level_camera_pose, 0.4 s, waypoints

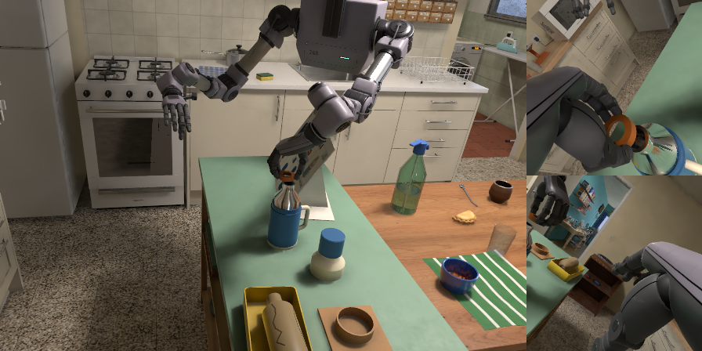R -215 502 1215, 18 82 -54, 26 -57 -78, 96, tips 15 -13 123, 26 104 125, 5 106 125, -16 106 122, -40 103 103. L 110 523 1025, -3 100 0, 95 2 -31, 38, tips 15 -20 124, 23 -72 125, 5 -73 125, -12 -66 121, -32 -67 109. Base. Camera 1582, 4 46 89, 100 -8 0
R446626554518582446526443422096t500500500i500500500m500500500r500500500l500500500 L527631506497600500595502469038t500500500i500500500m500500500r500500500l500500500 B500500500

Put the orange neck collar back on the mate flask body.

R446625554518582445526443422096i500502500r500499500 L530634508496600500595504469022t501487497i499507498m500506498
